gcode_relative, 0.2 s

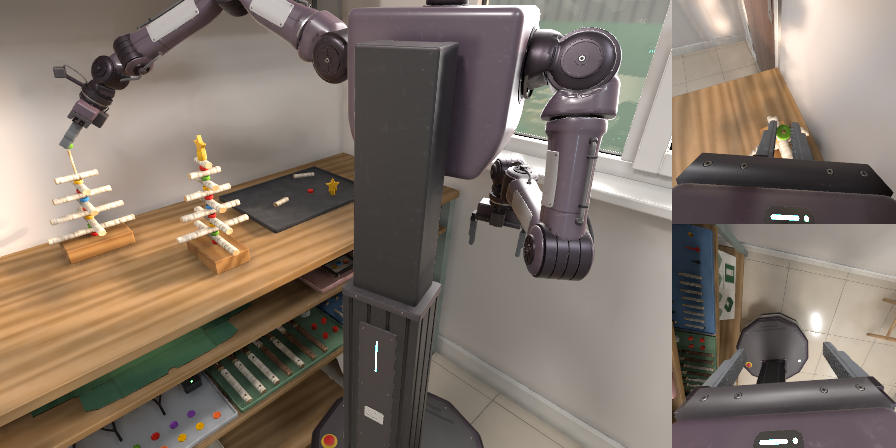R 307 -105 29, 0 0 -100, 0 -100 0, 110. L -226 856 310, -50 44 -75, 67 75 0, 19. Base. Camera -739 -268 611, 75 48 -47, 53 -85 -1

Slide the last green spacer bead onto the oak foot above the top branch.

T2 G91 G1 X-0.7 Y0.7 Z-5.3 A0.3 B0.2 C0.0 S0.0
